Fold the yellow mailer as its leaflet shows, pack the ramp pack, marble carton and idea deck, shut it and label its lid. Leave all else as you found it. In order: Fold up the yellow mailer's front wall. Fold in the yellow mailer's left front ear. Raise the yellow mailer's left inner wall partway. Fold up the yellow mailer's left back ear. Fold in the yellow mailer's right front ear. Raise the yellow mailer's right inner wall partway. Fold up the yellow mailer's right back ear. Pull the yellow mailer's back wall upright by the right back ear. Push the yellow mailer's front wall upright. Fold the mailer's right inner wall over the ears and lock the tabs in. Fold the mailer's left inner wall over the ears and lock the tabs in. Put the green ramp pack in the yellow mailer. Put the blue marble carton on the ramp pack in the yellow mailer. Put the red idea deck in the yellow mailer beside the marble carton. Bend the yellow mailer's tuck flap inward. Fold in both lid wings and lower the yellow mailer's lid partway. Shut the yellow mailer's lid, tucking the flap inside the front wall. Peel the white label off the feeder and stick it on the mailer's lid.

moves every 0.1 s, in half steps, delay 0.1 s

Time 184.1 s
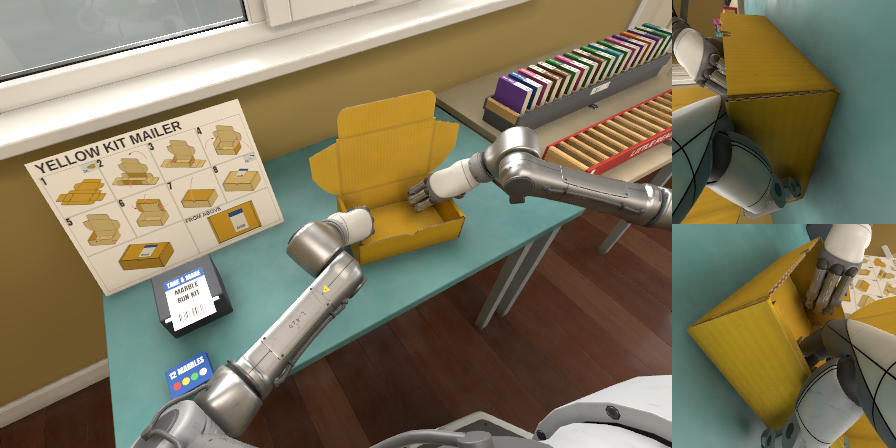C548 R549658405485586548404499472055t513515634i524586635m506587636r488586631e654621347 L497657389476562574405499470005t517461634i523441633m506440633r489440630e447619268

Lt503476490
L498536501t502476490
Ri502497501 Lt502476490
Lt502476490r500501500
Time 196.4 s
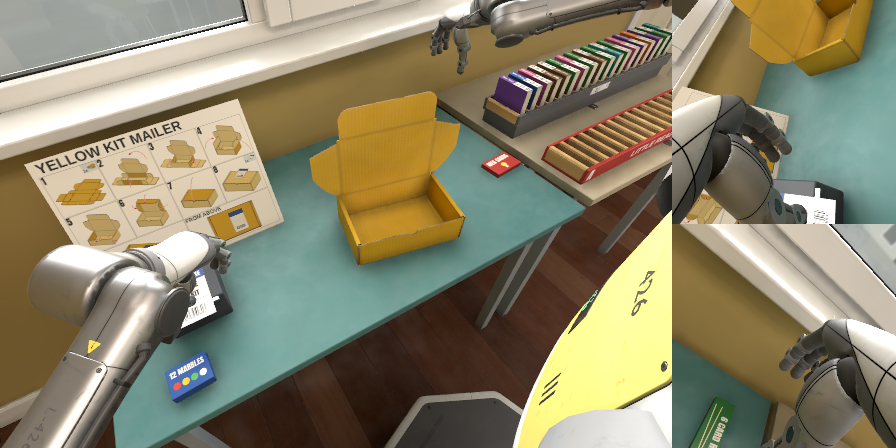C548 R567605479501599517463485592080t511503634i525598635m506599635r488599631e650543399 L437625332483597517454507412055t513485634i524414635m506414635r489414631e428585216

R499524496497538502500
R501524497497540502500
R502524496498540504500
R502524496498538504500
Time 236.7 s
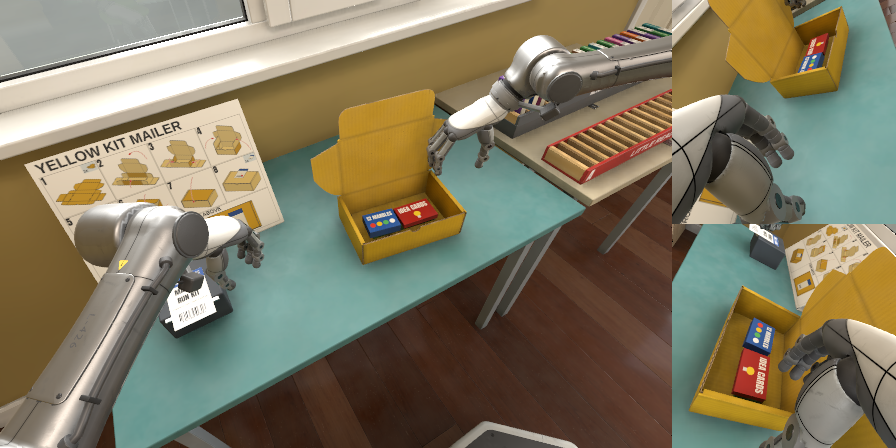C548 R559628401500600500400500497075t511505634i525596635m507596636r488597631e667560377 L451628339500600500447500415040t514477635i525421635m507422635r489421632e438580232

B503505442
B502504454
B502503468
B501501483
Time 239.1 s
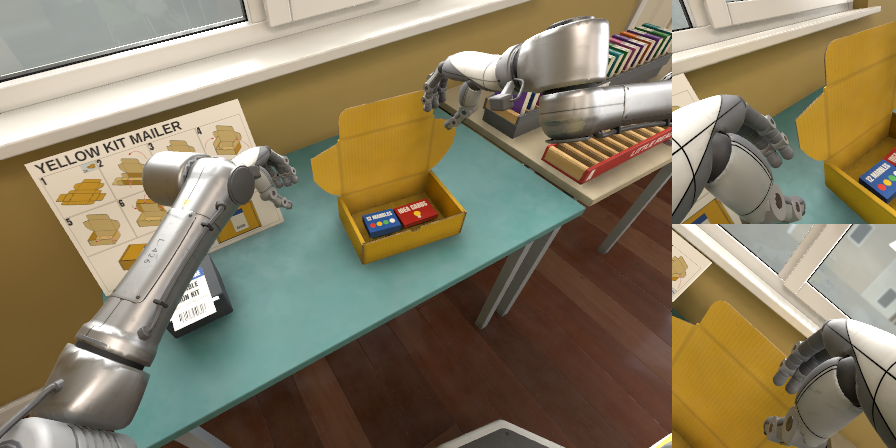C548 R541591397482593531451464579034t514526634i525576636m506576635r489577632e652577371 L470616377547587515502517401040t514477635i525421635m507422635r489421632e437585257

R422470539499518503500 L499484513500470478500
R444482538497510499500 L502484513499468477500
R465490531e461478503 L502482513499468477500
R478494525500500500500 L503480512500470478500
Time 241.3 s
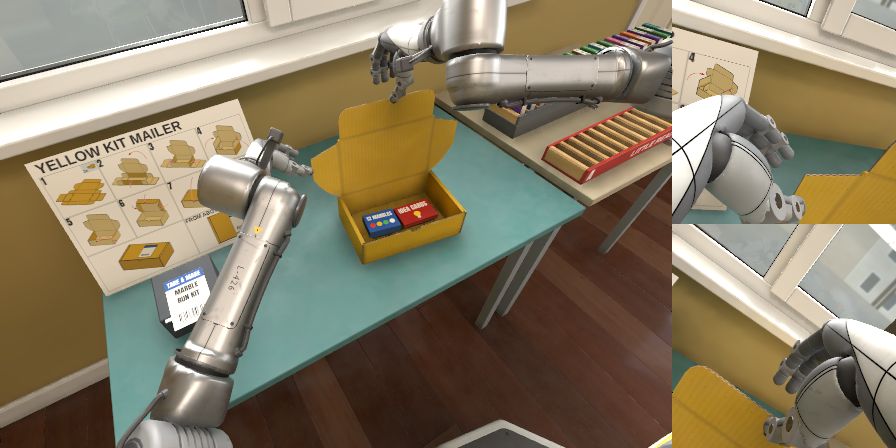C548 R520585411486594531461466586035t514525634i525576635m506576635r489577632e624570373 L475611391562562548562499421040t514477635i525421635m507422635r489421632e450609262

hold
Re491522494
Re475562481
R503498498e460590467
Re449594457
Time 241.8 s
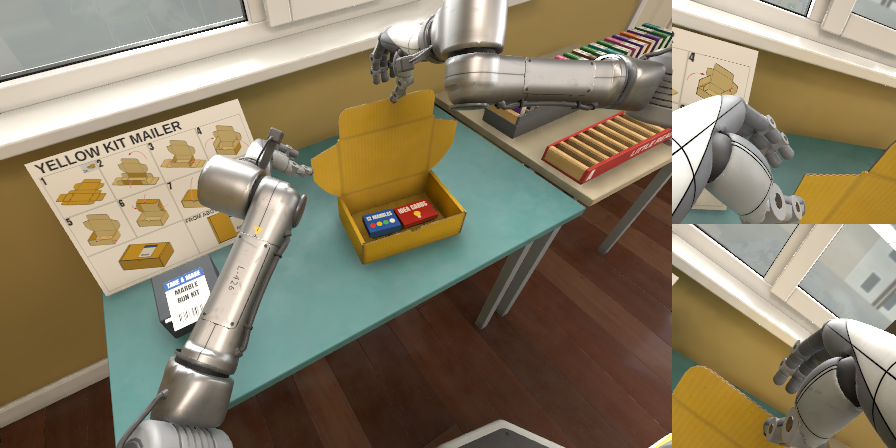C548 R520584411486594531461466586035t514525634i525576635m506576635r489577632e622575371 L475612391562562548562499421040t514477635i525421635m507422635r489421632e450609262

Re442588450
Re437582444
Re432570440
Re429562435
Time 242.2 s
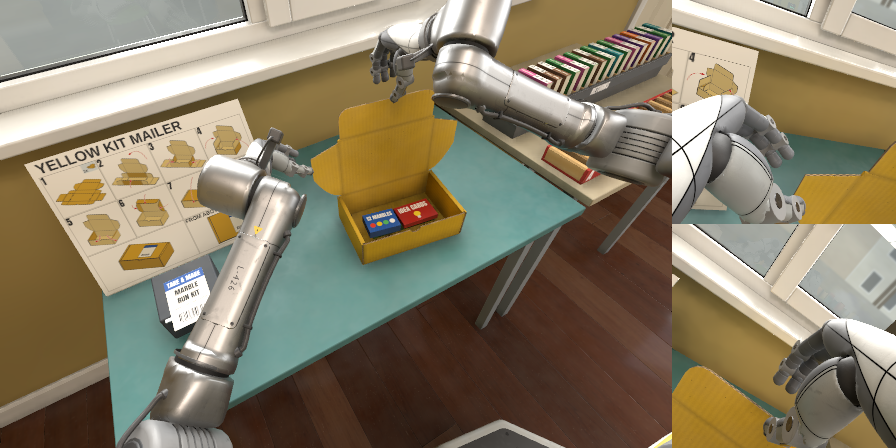C548 R520584410485594531461466586035t514525634i525576635m506576635r489577632e611594361 L475611391562562548562499421040t514477635i525421635m507422635r489421632e450608262

Re442542447
hold
hold
hold
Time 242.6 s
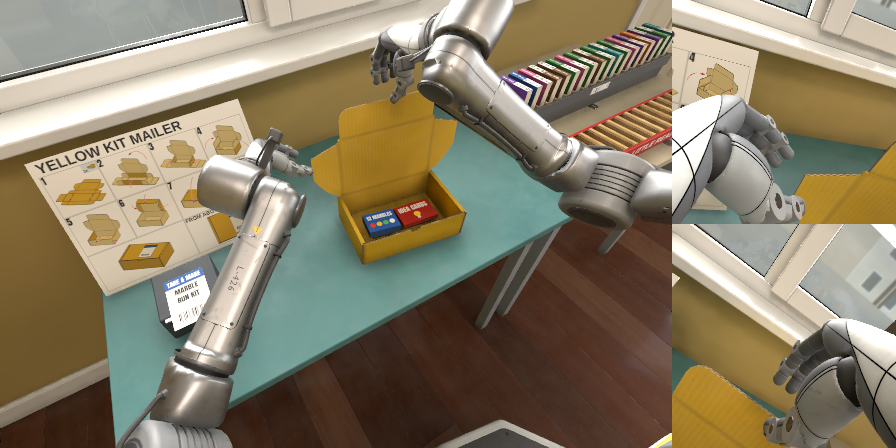C548 R520585410486594531461466586035t514525634i525576635m506576635r489577632e600603351 L475612391562562548562499421040t514477635i525421635m507422635r489421632e450609262

hold
R502518499t500502500i500499500m500498500r500498500e515504504 L520514511500498500500t501497499i500501500m500501500r500502500
R503538501t501505500i500495500m500495500r500495500e530508509 L537532526t501494500i500504500m500504500r500506500
R505550504t501505500m500495500r500495500e540510512 L544540533i500505500m500505500
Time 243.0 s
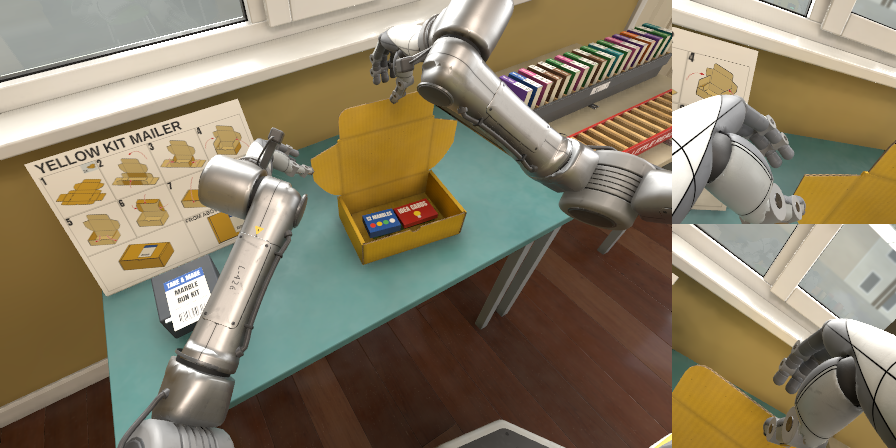C548 R520586410486594531461466586034t514526634i525576635m506576635r489577632e601603351 L476612392562562548562499422039t514476634i525422635m507422635r489421632e452610263

R505546504500498500500t501505500i500495500m500495500r500494500e536504514 L539532529t501496500i500505500m500505500r500506500
R502528499t501504500i500495500m500495500r500494500e528498512 L525518515t501495500i500505500m500505500r500506500
R501508497t501504500i500495500m500495500r500494500e518492512 L511504505i500505500m500505500r500506500
R502498496t501504500i500495500m500495500r500494500e512488514 Lt501496500i500505500m500505500r500506500
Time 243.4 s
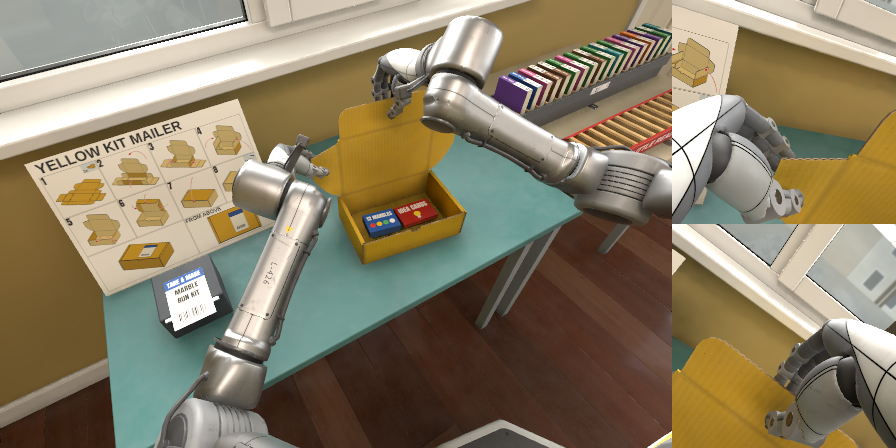C548 R520595411486594531461466585021t515532634i525569636m506569635r489569632e609605354 L484620398562562548562499422026t515470634i525428635m507428635r489430632e458615268

Rt501504500i500495500m500495500r500494500e512488514 Lt501496500i500505500m500505500r500506500
Rt501504500i500495500m500495500r500494500e511486512 Lt501496500i500505500m500505500r500506500
R503500501t501504500i500494500m500495500r500494500e511486512 Lt501496500i500505500m500505500r500506500
Rt501504500i500494500m500494500r500494500e511486512 L503498498t501496500i500505500m500505500r500501499
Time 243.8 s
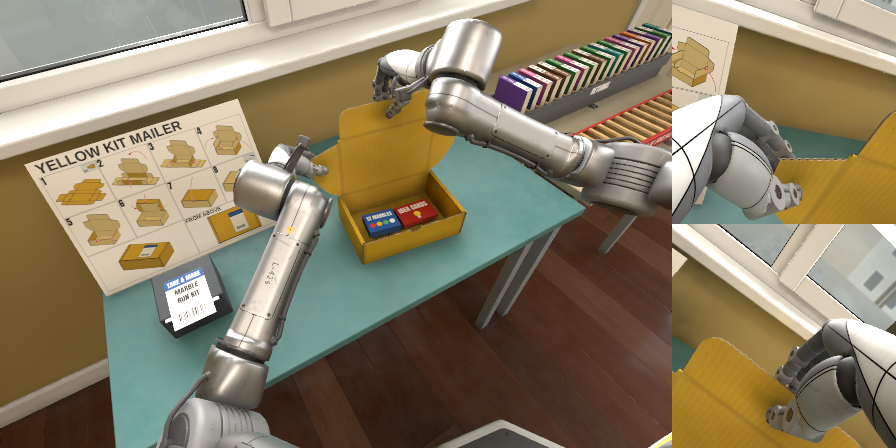C548 R520595411486594531461466585010t516537634i525563636m506562636r489561632e611602357 L484620398562562549562499422014t516465634i525435635m507435635r489437632e458615268

Rt501504500i500494500m500494500 Lt501496500i500505500m500505500
Rt500501499i500498499m500500499r500496499e507492507 L504498499t501496500i500505500m500505500
R503500498t500506498i499497498m500500499 Lt501496500i500505500m500505500
Rt501510496i499496497m500499498 Lt500498499i500501499m500501499
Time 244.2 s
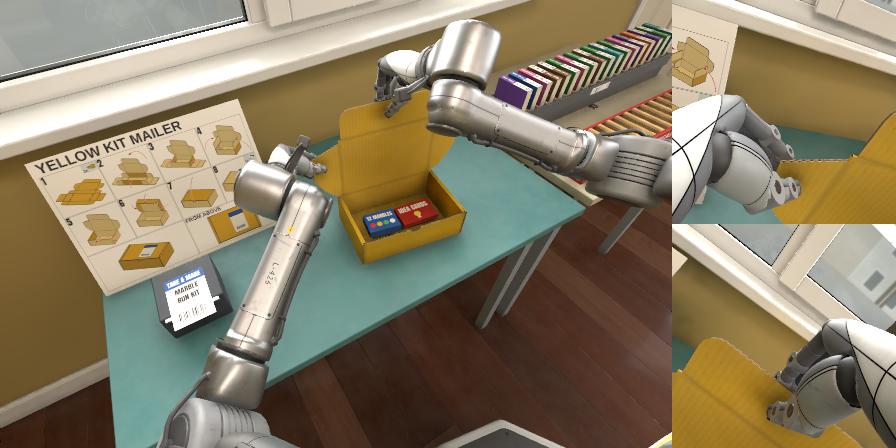C548 R520595411486594531461466585002t517539635i525558636m506557635r489555632e613600359 L484620398562562549562499422004t517460634i525441636m507440636r489438631e458615268

R502500496501500502500t501511497i499495498 Lt500494497i499502498m499501498
R507500488514500507500t501510497 Lt501490496i499503498m499503498r500501500
R510502479529500514500t500509497i499494498r500498499e525548476 Lt501490497i499504499
R512504472536500517500t500509497m500498499r500497499e531560467 Lt500491497
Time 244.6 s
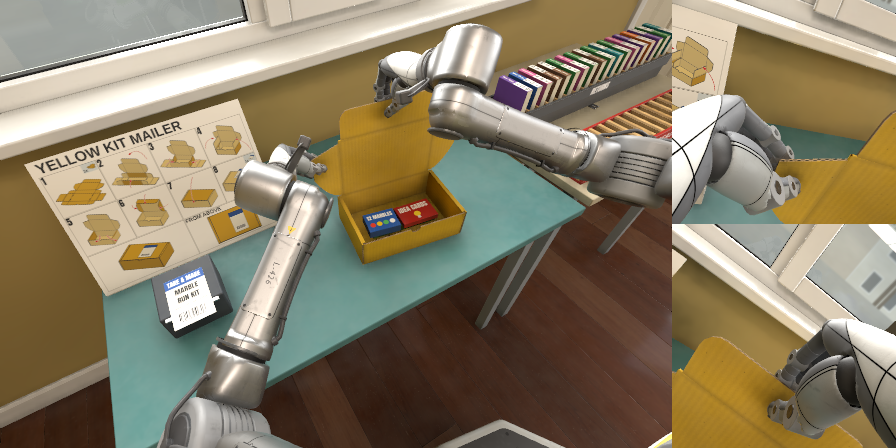C548 R520596411484592535461462584000t517541634i525558635m506557634r488555632e615602358 L484620398562562549562499422001t517459634i524443634m506440635r489438631e458615269

R512506472536500517500t500509497e532554469 L502498499t500491497m500504498r500502499
R511508473536500517500t500509497e537548472 Lt500490497i500502499
R512510475538500517500t500509497e539544471 Lt500490497
R512512475538500517500t500509497e537542470 Lt500490497
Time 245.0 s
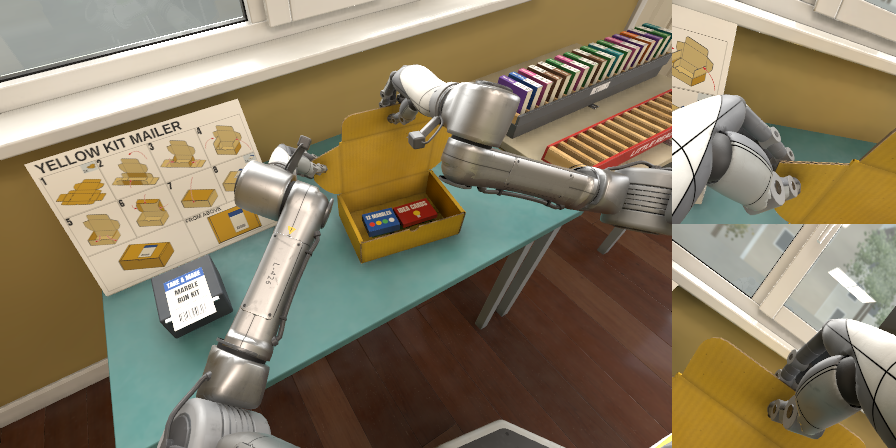C548 R522596406474578556467438571000t517541634i525558635m507557634r488555632e622613352 L484620398562562549562499422000t517459634i524445634m506440635r489438631e458615269

R512516475536500517500t500509497i498492497e536540471 Lt500490497r500501500
R512518475536500517500t500508497e534536472 L502498499t500490497
R510520476538500517500t500508497i498492497e532532473 Lt500489497
R511524478538500517500t500508498e530526477 Lt500489497
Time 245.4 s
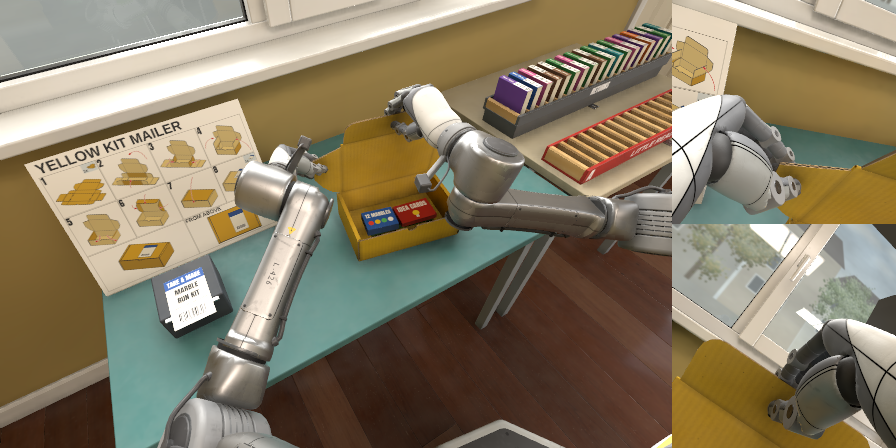C548 R524598401466558574476418552001t517542633i525560636m507557634r488555632e629621346 L484620398562562549562499422002t517460634i524445634m507440636r488438631e458615269

R511528478537500518500t500507498e528520481 Lt500489496i500500499m500505497r500502499
R511532478536500517500t500507498r500496498e523514487 Lt500489496i500500499
R510540483536498517500t499506499i498490497m500496499e515508494 Lt500489496i500500501m499506497
R506558498535498515500t499505499e503500501 Lt500489497i500502500
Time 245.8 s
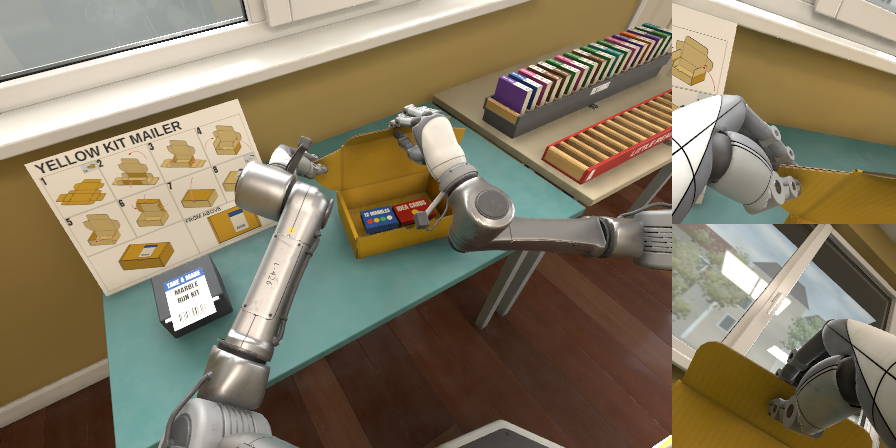C548 R525601397461532587487405529000t517543633i525560636m507558635r488556632e634625342 L484620398562562549562499422002t517460634i524445633m507439636r488437631e458615269

R499570513531500513500t499505499r501494497e488496503 Lt500489497
R500542514514500507500t499505498i499492497m499495498 Lt500490497i499503499
R502506506497500499500t499507498i499494498 Lt500491497i499504498m500507497
R504490499t500509497i499496498r500495498 Lt500491497i499505498
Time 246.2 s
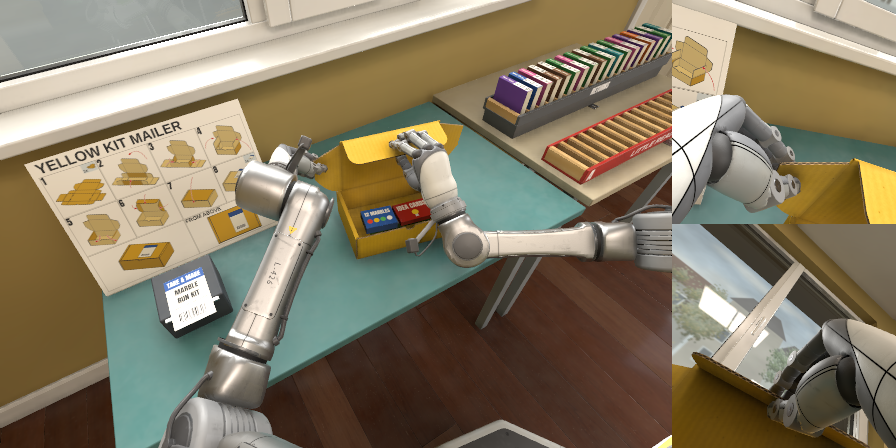C548 R525610397459510591496401509000t517541634i524557635m507558635r489557632e634625342 L484620398562562549562499422000t517458634i524444634m506439636r488439630e458615269

Rt499509497m500497498 Lt500491497
R504500502497500499500t499509497 Lt500490497r500499500
Rt499508497 Lt500490497i499504499
Rt499508497 Lt500490497
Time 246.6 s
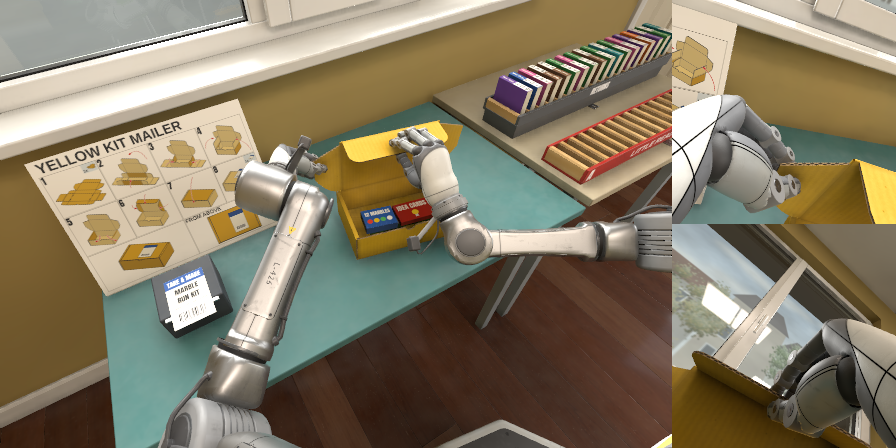C548 R525609397459513590494401512000t517541634i524557635m507557635r488556632e634626342 L484620398562562549562499422000t517459634i524445634m507440636r488439630e458615269

R503500501t499506498i500497499r500496498 Lt499490496
R505494497494500499500t500502500i500499500m500499500r500499499 Lt499491497
R507490493491500497500t500500501i500501500m500501500r500501500 Lt499491497
R508486490489500495500t500499500 Lt499490497
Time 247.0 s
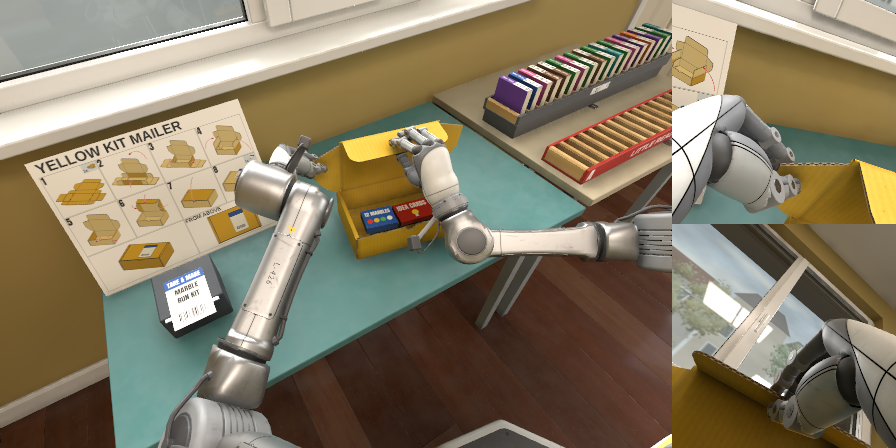C548 R525609397459515590493401514001t517541634i525557635m507558635r488557632e635626342 L484620398562562549562499422000t517459634i524445635m507440636r488438630e458615269

R507482486488500496500i500500499m500501500r500501500 Lt499490496
R512470472481500494500t500498500i500500499 Lt499490496
R522458458475500488500t499497500i499502500m500503500r500503500 Lt499489496
R548458460475504488500t499494500i500508500m500507500r500508500 Lt499489497i500502499
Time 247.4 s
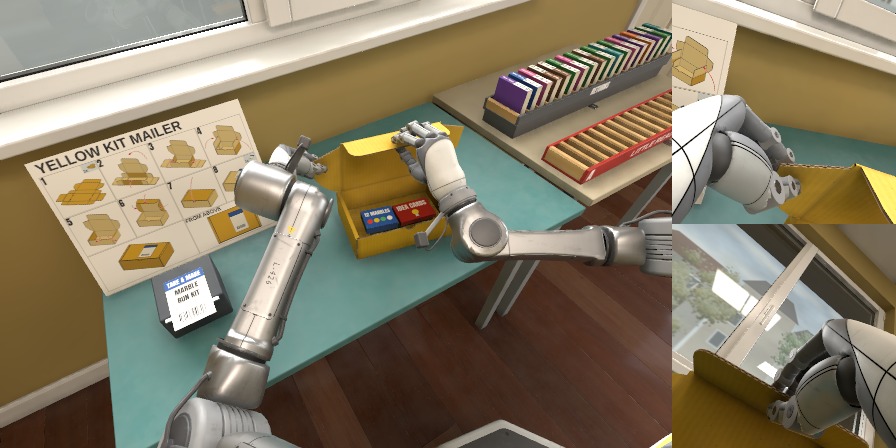C548 R526605394459526588489403524004t517540634i525560635m507560635r488559632e636628339 L484620398562562549562499422000t517459634i524446634m507440636r488438630e458615269

R574468474480506492500t499491500i500513500m500510500r500509499e539512483 Lt499490497
R593486497489508495500t498489500i500512500m500512500r501509499e564504490 Lt499490497i499504498
R602496515494510499500t498489500i500511500m500512500r501511500e578500490 Lt499491497
R601502528489510505500r500511500e579498488 Lt499491497
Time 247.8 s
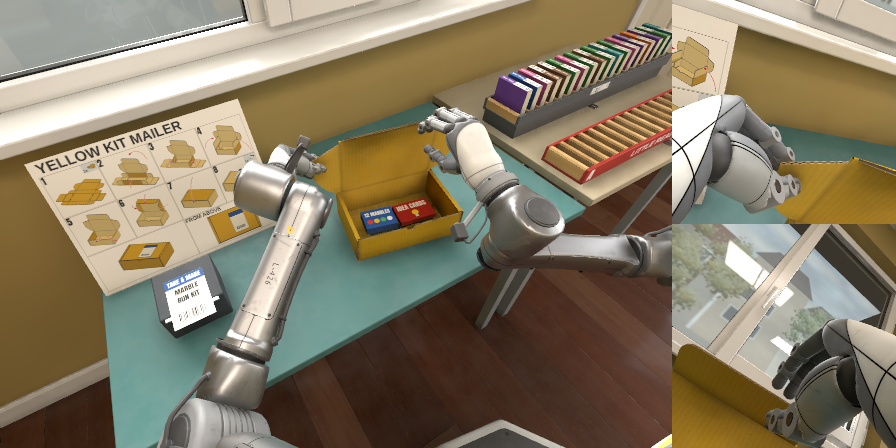C548 R540600388464542584483409538025t515530634i524572635m507571635r488568631e645631335 L484620398562562549562499422000t517458634i524445635m507440636r488438630e458615269

R593504533482506510500e573494489 Lt499491497
R576504537476502514500e558494492 Lt499491497
R560502539470500516500e542492498 Lt499491497
R545500537466498518500e528490502 Lt499491497
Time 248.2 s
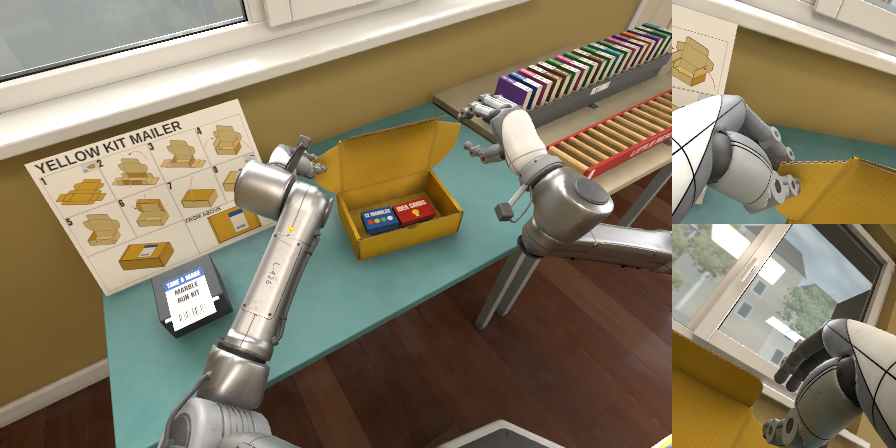C548 R559601395465550579490414550039t514523634i524579635m507578635r488579631e660630333 L484620398562562549562499422000t517458634i524445634m507440635r488438630e458615269

R534500535466496518500e523488506 Lt499491497
R527502532468496517500e518486509 Lt499491497
R524502532468496517500e518484512 Lt499491497
R523500530468496517500 Lt498491497
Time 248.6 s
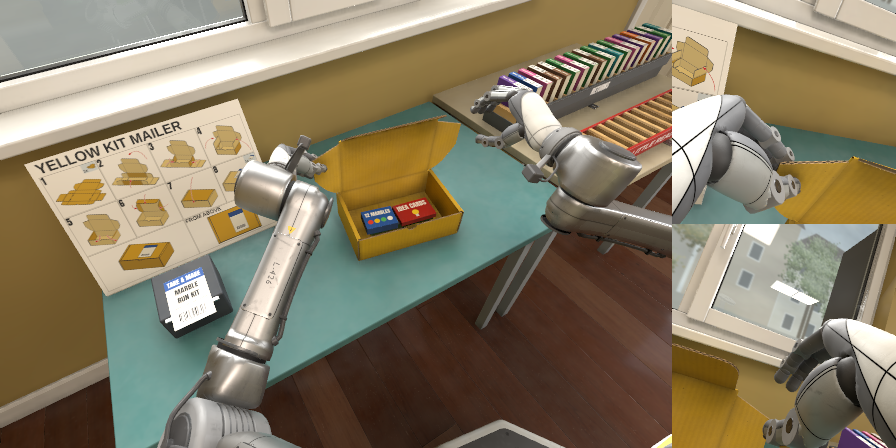C548 R566603402455562564498428569040t514523634i525579635m507579635r488579631e666627334 L484620398562562549562499422000t517459634i524445634m507441635r488438630e458615269

R521500531468496517500 Lt498491497
R520502533469496519500 Lt498491497
R518502534469494519500 Lt498491497
R520502533468494517500 Lt498491497
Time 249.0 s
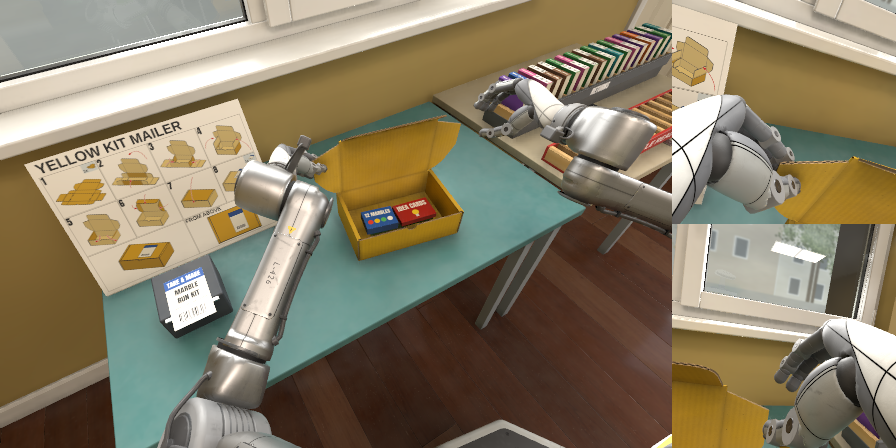C548 R569604408445569546504446584040t514523634i525579635m507579635r488579631e670624336 L484620398562562549562499422000t517459634i524445634m507441635r488438630e458615269

R519502531468494517500 Lt498491497
R519504531468496517500e521470520 Lt498491497
R519504531468496517500 Lt498491497
R517502532468494517500 Lt498491497
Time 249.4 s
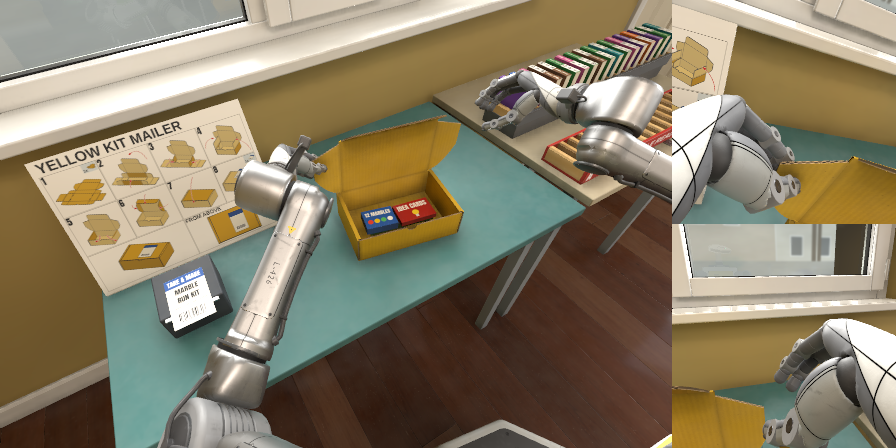C548 R572605415434570527505469595040t514523634i525579635m507579635r488579631e674619340 L484620398562562549562499422000t517459634i524445634m507441635r488438630e458615269

R517506532468494517500 Lt498491497
R510512532468494517500 Lt498491497
R498518528471496517500 Lt498491497
R481524518481498511500 Lt498491497
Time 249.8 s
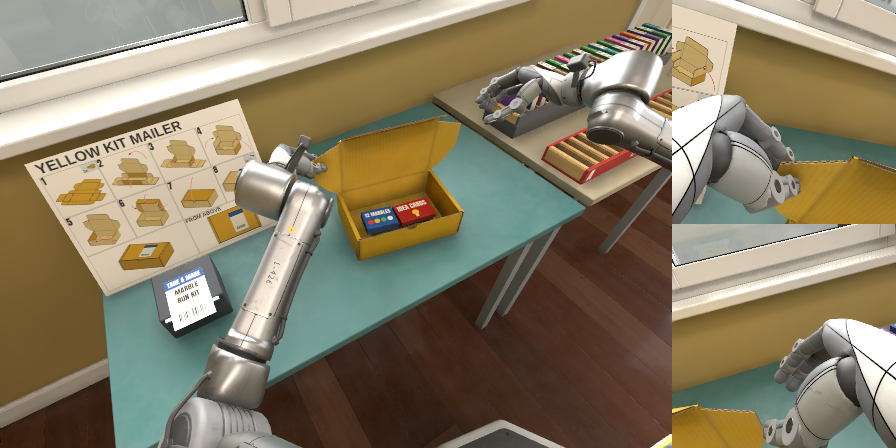C548 R575607421425565507503492600040t514523634i525579635m507579635r488579631e678613343 L484620398562562549562499422000t517459634i524445634m507441635r488438630e458615269

R470526506 Lt498491497
R476518500 Lt498491497
Lt498491497
Lt497491497
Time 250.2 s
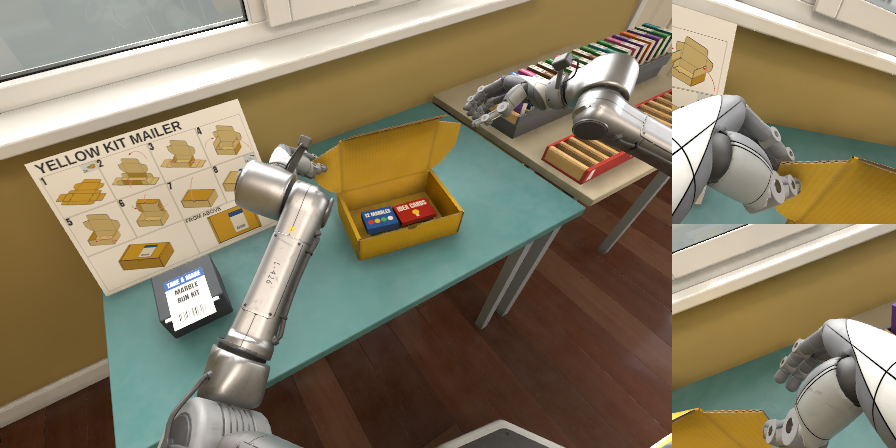C548 R570612424422562501502501600040t514523634i525579635m507579635r488579631e674614345 L484620398562562549562499422000t517459634i524445634m507441635r488438630e458615269

Lt497491497
R501498497 Lt497491497
Lt497492497
R499498496 Lt497492497
R498498497 Lt497491497
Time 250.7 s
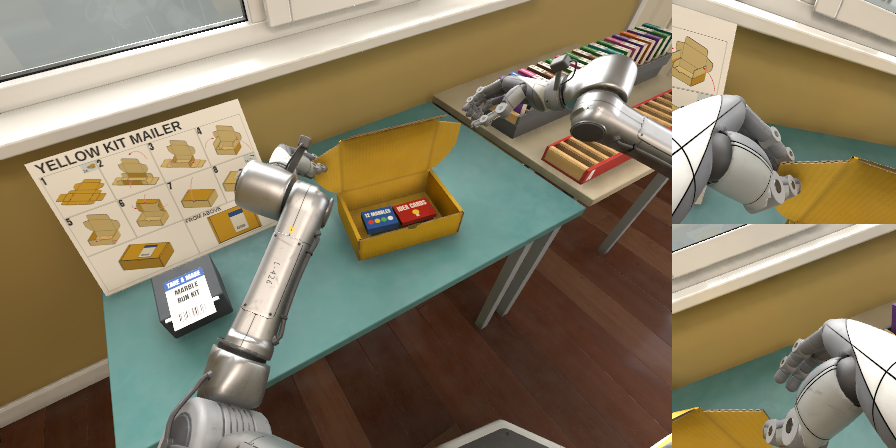C548 R570612423422562501503501600040t514523634i525579635m507579635r488579631e673614345 L484620398562562549562499422000t517459634i524445634m507441635r488438630e458615269

Lt497491497
Lt497491497
Lt497491497
Lt497491497
R491506494503502501500t501505500i500498500m500497500r500497500 Lt497491497
R473524489507506503500t501507500i500497500m500495500r500495500 Lt497491497
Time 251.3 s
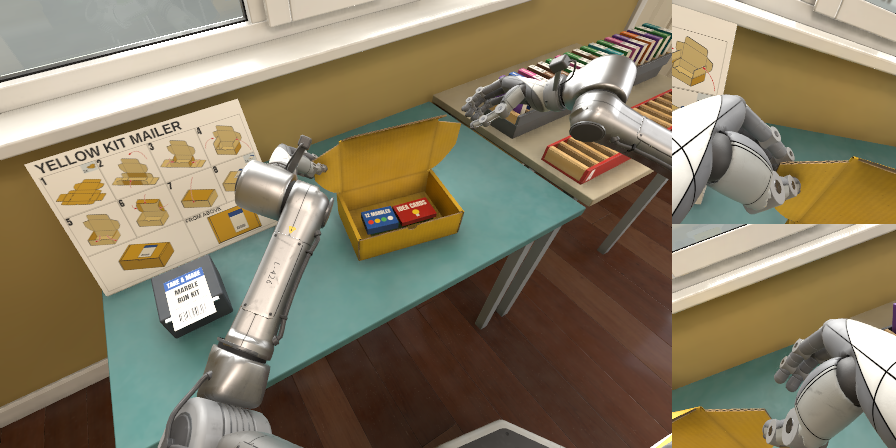C548 R569612423422562501503501600040t514523634i525579635m507579635r488579631e673614345 L484620398562562549562499422000t517459634i524445634m507441635r488438630e458615269

R459536489507506503500i500497500 Lt497491497
R455538494t501505500i500497500m500495500r500495500 Lt497491497
R466528499t501504500i500497500m500495500r500495500 Lt497491497
R483512500t501504500i500497500m500495500r500495500 Lt497491497
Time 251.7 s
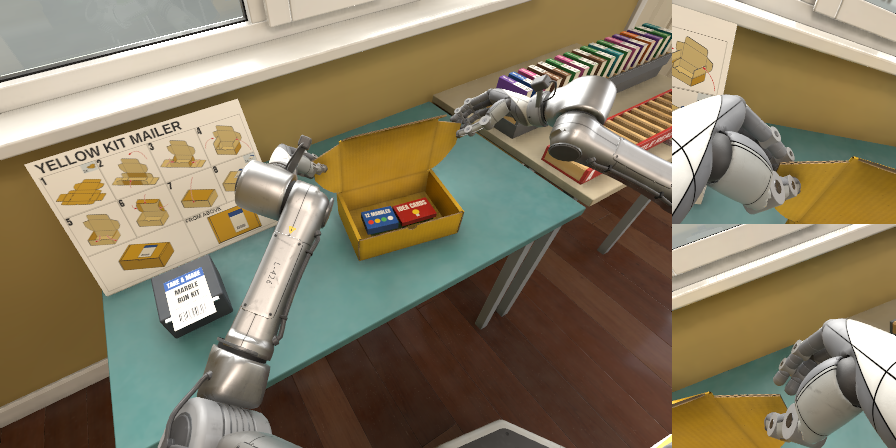C548 R562618422421561506506498600028t515530634i524575635m507573635r488574631e665621342 L484620398562562549562499422000t517459634i524445634m507441635r488438630e458615269

Rt501504500i500497500m500495500r500495500 Lt497491497
R502498499t501504500i500497500m500495500r500495500 Lt497491497
Rt501504500i500497500m500495500r500495500 Lt497491497
Rt501504500i500497500m500495500r500495500 Lt497491497
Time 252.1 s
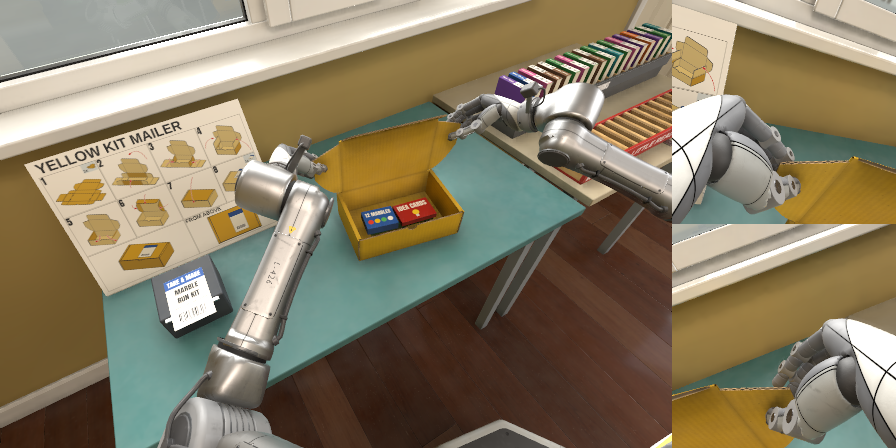C548 R560620422421561506506498600017t516536634i524571635m507566635r489567631e663622341 L484620398562562549562499422000t517459634i524445634m507441635r488438630e458615269

Rt500499500i500497500m500495500r500495500 Lt497491497
Ri500497501m500495500r500495500 Lt497491497
Ri500497501m500495500r501500500 Lt497491497
Ri500495500m500495500r500501500 Lt497491497
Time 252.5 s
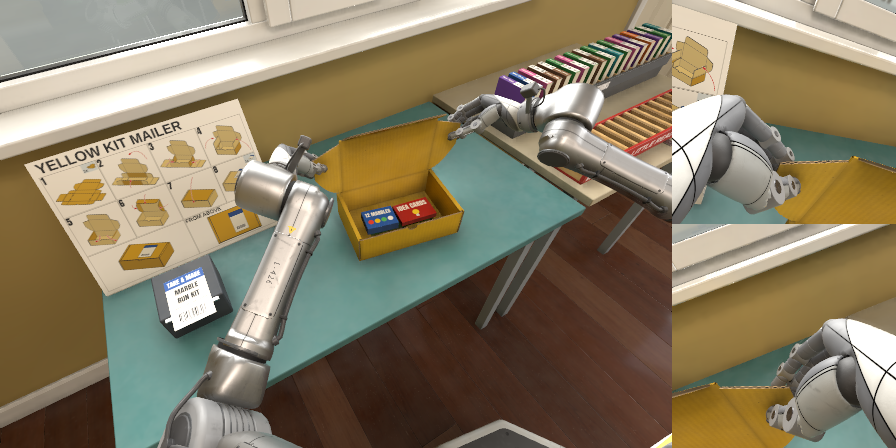C548 R560620422421561506506498600012t516536634i524567635m507560635r489561631e663622341 L484620398562562549562499422000t517459634i524445634m507441635r488438630e458615269

R499500498i500494500 Lt497491497
Ri500494500m500499500 Lt497491497
R500500490500508500500i500494500 L505500494500492500500t497491497
R501500477501524502500t500501500i500495500m500499500e471534471 L513502484504476502500t497491497
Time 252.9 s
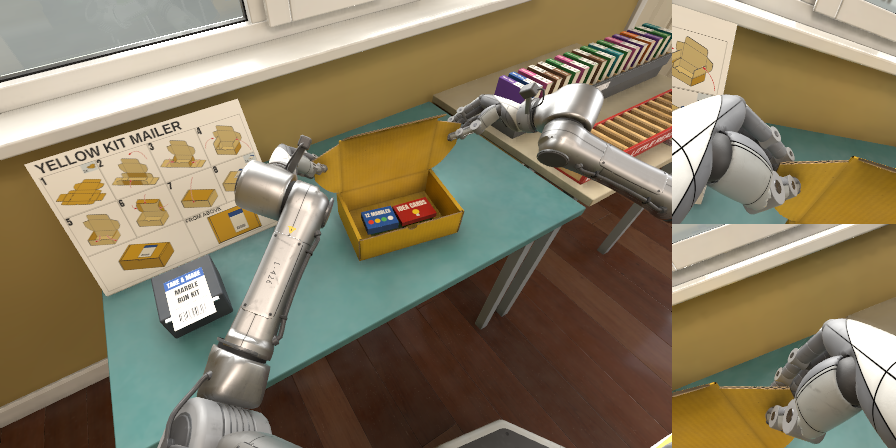C548 R559620422421561506506498600007t516535634i525561636m507556636r489562631e663622341 L484620398562562549562499422000t517459634i524445634m507441635r488438630e458615269

R501500466501536502500t501506499i500498499m500497499r500499500e454550457 L520502476507466503500t497491497
R500502461502540503500t501510498i499497498m499496498e442552450 L525504473507462500500t497491497
R497502463502538503500t501512496i499497497m499495497r500497499 L525504476507464500500t497491497
R492504467501532502500t501509497r500496498 L527504479504470499500t497492497e562546499
